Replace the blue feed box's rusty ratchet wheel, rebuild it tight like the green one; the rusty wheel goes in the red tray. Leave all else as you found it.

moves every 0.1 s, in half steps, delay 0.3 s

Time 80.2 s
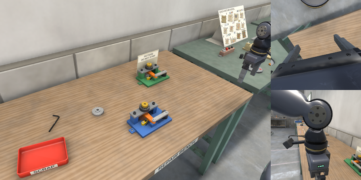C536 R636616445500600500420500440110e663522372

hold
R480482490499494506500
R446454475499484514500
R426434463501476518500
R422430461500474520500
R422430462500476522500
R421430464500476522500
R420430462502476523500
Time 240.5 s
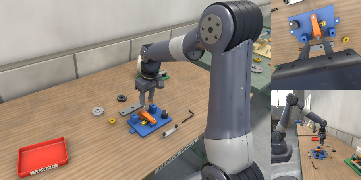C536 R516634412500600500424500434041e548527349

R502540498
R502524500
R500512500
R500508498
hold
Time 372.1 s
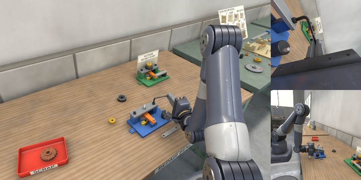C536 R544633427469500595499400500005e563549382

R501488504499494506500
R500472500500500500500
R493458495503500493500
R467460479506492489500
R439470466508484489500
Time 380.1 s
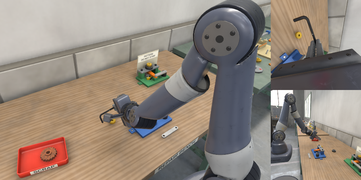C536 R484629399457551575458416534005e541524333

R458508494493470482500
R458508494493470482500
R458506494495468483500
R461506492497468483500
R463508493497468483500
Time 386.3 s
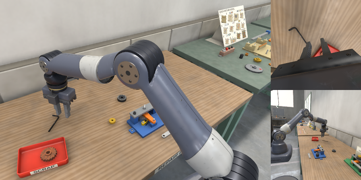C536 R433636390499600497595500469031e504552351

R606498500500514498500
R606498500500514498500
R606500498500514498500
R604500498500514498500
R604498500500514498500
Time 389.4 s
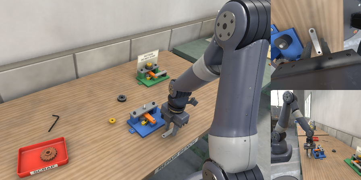C536 R544656393501600500563500423031e556526349

R500500498500500500469
hold
hold
hold
hold
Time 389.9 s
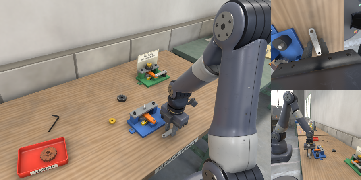C536 R544657393501600500563500423026e556526350

hold
R502488500
R500472500
R497442504
R489420512
R473428534
R457456553
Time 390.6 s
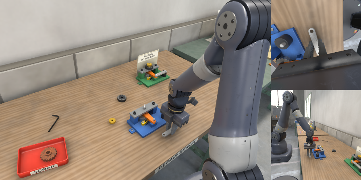C536 R544655393501600500563499423017e556525347

R455486554
R463504544
R481506523
R495502507
hold
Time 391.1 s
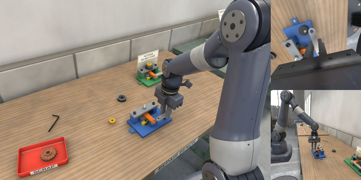C536 R536641402501600500563499423017e555524343

hold
hold
R502504500
R504510501
R504516501
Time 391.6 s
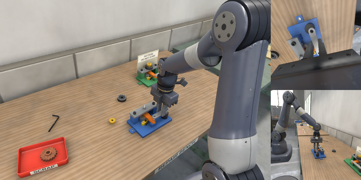C536 R533642405501600500563500423017e554525346

R502520500
R500518500
R500514500500500500513
hold
hold
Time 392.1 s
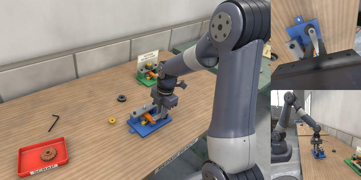C536 R534645405501600500563500423017e553526349

hold
hold
hold
R497458504500500500532
R489422512
R468426528
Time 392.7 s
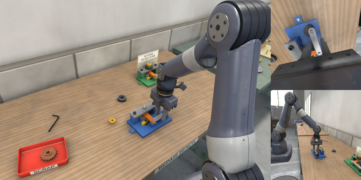C536 R534647406501600500563499423030e553527350

R446452549
R433476562
R428492568
R426500569
R428500568
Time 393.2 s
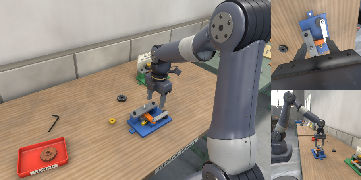C536 R525632413501600500563499423062e552525347

R428500568
R428500568
R428502568
R431510564
R443538552
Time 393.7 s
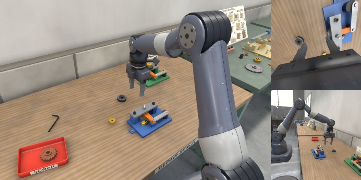C536 R504632431501600499563499423062e541535362

R460564537
R480568521
R495556505
R502532498
R502510498
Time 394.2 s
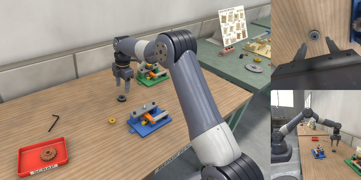C536 R488642445501600499563499423062e530552376

hold
hold
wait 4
R502522498
R502542498
R502540498
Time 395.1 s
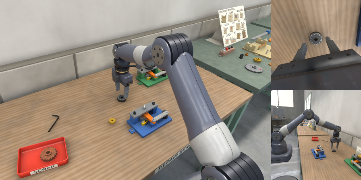C536 R488648445501600500563499423062e528556378

R502522500
R502512498
R500508498
hold
hold
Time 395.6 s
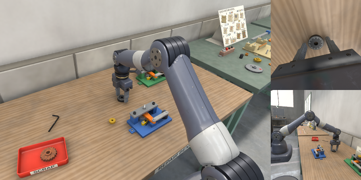C536 R488656445501600500563499423062e527559380

R502498500502500500460
R502498500502500500460
R502498498500500500460
R500498498500500500460
R500498498500500502490
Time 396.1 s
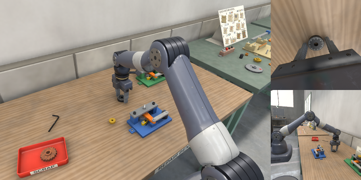C536 R488657445501600500563500423059e527559380

R502498498500500502490
R502498500500500500490
hold
hold
hold
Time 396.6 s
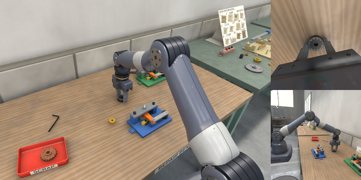C536 R488657445500600500563500423047e527559380

hold
R502486498
R502468498
R502436498
R503410496
R511400486
R522412472
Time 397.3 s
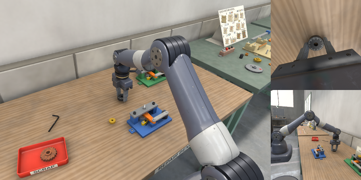C536 R488655445500600500563500423047e528558380

R540440449
R554468429
R562488420
R565496419
R564498421
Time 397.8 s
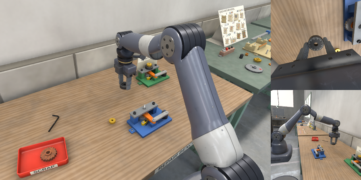C536 R492633441500600501563500423047e534544370

R562500422
R551504435
R538508448500500498500
R519506473
hold
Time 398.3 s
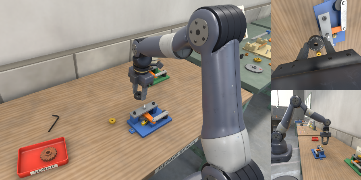C536 R510631419500600501563501423047e545529353

R502498500
hold
hold
R500504500
R500510500
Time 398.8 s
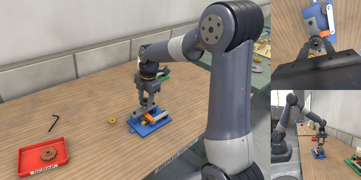C536 R516633412501600501563500423047e548527348

R500518498
R502524498
R502524500
R502520500
R500514498
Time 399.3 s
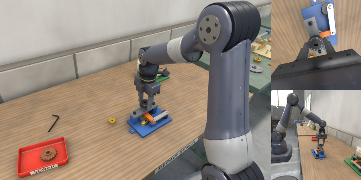C536 R515636412501600501563500423047e547527350

R500512498500500500513
hold
R502500500
hold
hold
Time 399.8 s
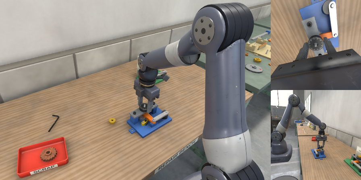C536 R515641412501600501563500423054e546529352

hold
R491460496500484500482
R477424493500468500500
R449430488500462502500
R424460483500462500500
R408482480498462500500
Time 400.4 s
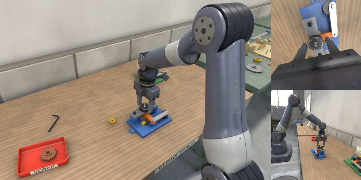C536 R515638412501600501567500426057e546528351

R404496479498462500500
R408514482500462502500
R416530482500462502500
R441558487500462502500
R469580494500462500500
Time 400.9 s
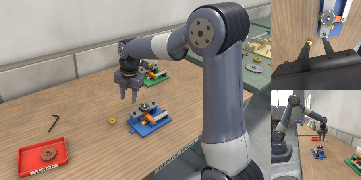C536 R494627407501600500589499454042e540528348

R488578498500462500500
R498562500500464502500
R504534499500478502500
R504510499
hold
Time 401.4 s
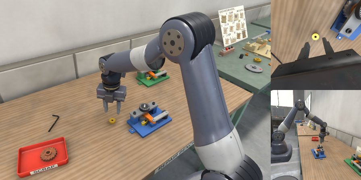C536 R480644404501600500599499489042e528536354

hold
R500522500
R498544500
R498542498
R500524498
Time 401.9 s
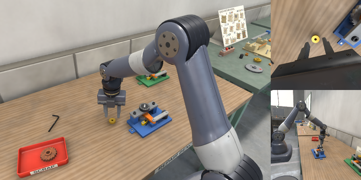C536 R480648404500600500600500498042e527537355

R502512498
R502506498
hold
R502500500
R502498500500500500460
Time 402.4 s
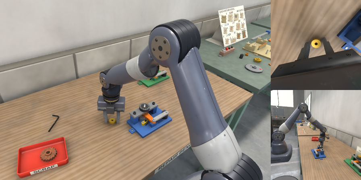C536 R480657404500600500600500498042e524541358

R502498500500500500460
R502498498500500500460
hold
hold
hold
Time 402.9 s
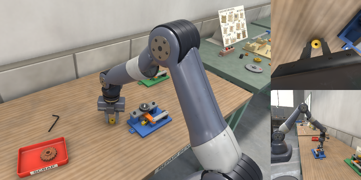C536 R480657404500600500600500498030e524541358

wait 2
R502486500
R502468500500498500500
R502434498500492500500
R506406499502488500500
R524398505500484500500
R547412509500484500500
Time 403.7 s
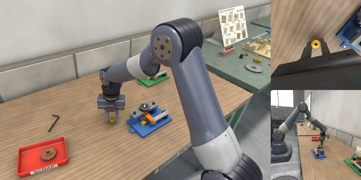C536 R480654404500600500600500499029e525540357

R575444514500484500500
R597476517500484500500
R608494521498484500500
R606500520500484500500
R588506517500484498500
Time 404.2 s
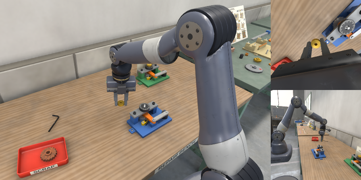C536 R492631407500600501599500514029e537530349

R567508513500486498500
R537506507500492500500
hold
hold
hold
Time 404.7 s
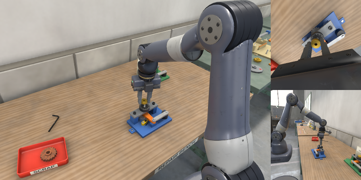C536 R515633412500600500596500528029e547527349

hold
hold
R500500500
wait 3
R500504500
R498510500
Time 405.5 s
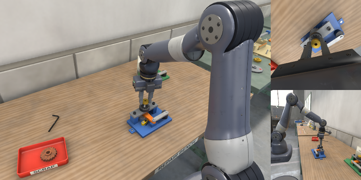C536 R515633412500600500596500528029e548527349

R500512498
R500510498
R502508500
R500506500
R500504500
hold
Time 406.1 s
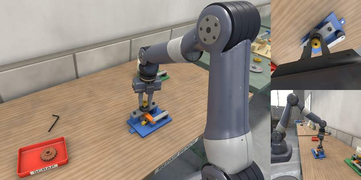C536 R515635412500600500596500528029e547527350

hold
R500500500502542500500
R500502500502586500500
R500502500500604500500
R500502500500604500500
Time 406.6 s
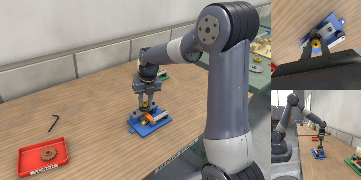C536 R515636412500600500597500525029e547528350

R498502500500606500500
R498502500500606500500
R498502500502606500500
R498502500502606500500
R498502500500606500500
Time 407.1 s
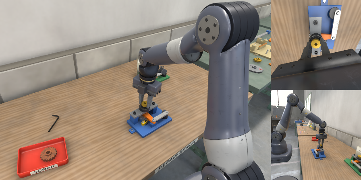C536 R515636412500600500576500435029e547528350

R498502500500606502500
R498502500502606502500
R498502500502604500500
R498502500502606500500
R498500500502604502500
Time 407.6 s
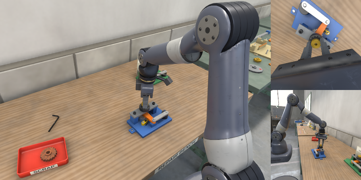C536 R515636412501600500488500401029e547528350

R498500500500604502500
R498500500500604500500
R500500500502606500500
R500500500502606500500
R500500500500604500500
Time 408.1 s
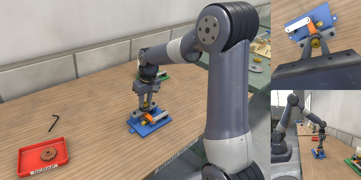C536 R515636412501600500411500454029e547528350

R500500500500604500500
R500500500502604500500
R500500500502604500500
R500500500500604500500
R500500500500606500500
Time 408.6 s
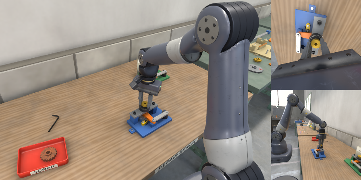C536 R515636412500600500413501549028e547528351

R500500500502604500500
R500500500502604500500
R500500500502604500500
R500500500502604500500
R500500500502604500500
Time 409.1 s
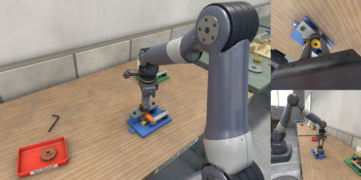C536 R515636412500600500483500598028e547528351

R500500500502596500500
R500500500502560500500
hold
R500500500500504500500
hold
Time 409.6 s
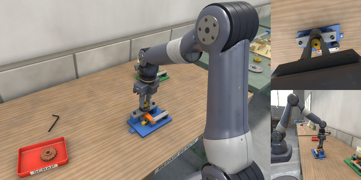C536 R515636412500600500574500567028e547528351

R500500500500492500510
R500500500500454500507
R500500498500412500500
R500500498500392500500
R502500498500388500500
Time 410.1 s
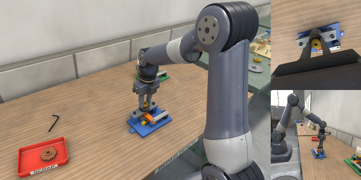C536 R515636412500600500573500569036e547528351

R502500500500388500500
R502498500500388500500
R500498500498390500500
R500500498498388500500
R502500498500390500500
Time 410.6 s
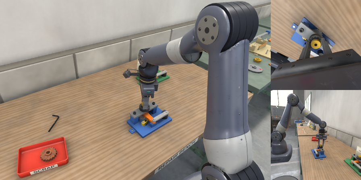C536 R515637412500600501481500598035e547528350

R502498498500390500500
R502498500500388500500
R500500500500388500500
R500500500498388500500
R500500498498388500500
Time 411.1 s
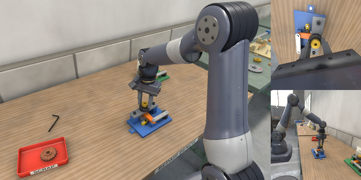C536 R515636412500600500406500534035e547528351

R502500498500390500500
R502498498500390500500
R502498500500388500500
R500498500500390500500
R500500500500390500500
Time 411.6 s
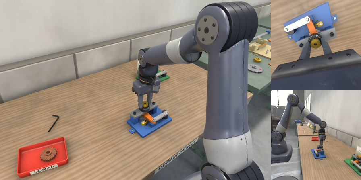C536 R515637412500600500424500435035e547528351

R502500498500390500500
R502500498500388500500
R502498500500388500500
R500498500500390500500
R500500500500390500500
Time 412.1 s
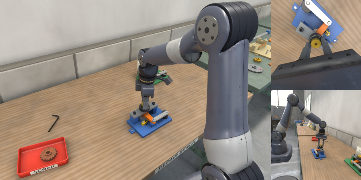C536 R515637412500600500518500402035e547528351

R500500498500388500500
R502498498500388500500
R502498498500390500500
R500500500500406500465
R500500500500482500500
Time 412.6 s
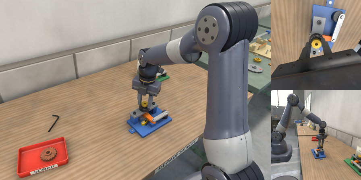C536 R515637412500600500590500456035e547528351

R502498500500564500500
R498498498500604500500
R498498498502612500500
R498498498502614500500
R498498500500614500500
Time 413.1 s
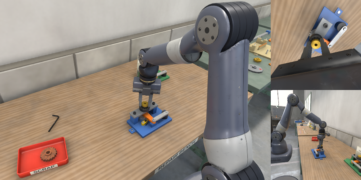C536 R515637412500600500598500482028e547528351

R498498500500612502500
R498498500502614502500
R496498499502614500500
R496498499502612500500
R496498501502614502500
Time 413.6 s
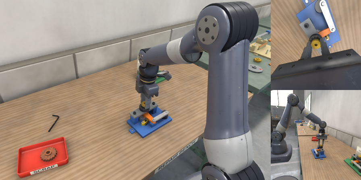C536 R516637412501600500534500406028e547528351

R496498501502614502500
R496498501502614500500
R498498502502612500500
R498498502502614500500
R498498502504614501500
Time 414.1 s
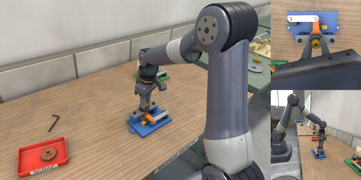C536 R516637412501600499436500423028e547528351

R498498502504614501500
R498498502502612500500
R498498502502614500500
R500498502502614500500
R500498502500612500500
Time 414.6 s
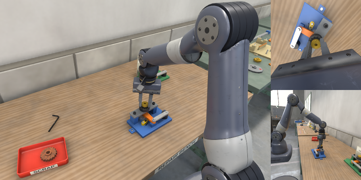C536 R515637412500600500401500517028e547528351

R500498502500612500500
R500498502502612500500
R500498502502614500500
R500498500500612500500
R500498500500610500500
